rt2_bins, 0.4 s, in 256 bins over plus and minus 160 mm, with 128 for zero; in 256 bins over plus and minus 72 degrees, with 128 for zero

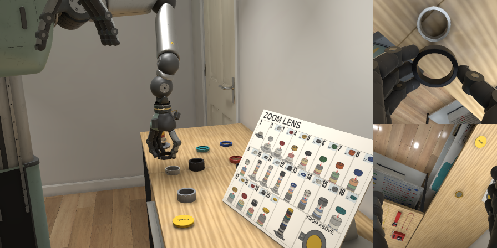R 514 44 1348, 0 0 -100, 0 100 0, 126, tips 0 -75 145, 23 74 147, 0 74 147, -23 74 147. L 220 454 941, -1 0 -100, 97 24 -1, 52, tips 0 35 145, 23 -28 146, 0 -34 147, -23 -26 146. Base. Camera 1275 -298 1363, -75 61 -24, 64 77 -5

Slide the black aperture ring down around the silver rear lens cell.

0 128 128 128 128 128 128 0 128 128 128 128 128 128 128 128 128 128 128 128 62 165 165 128 128 128 179 128 128 128 128 128 128 128 128 128 128 128 128 128 128 128
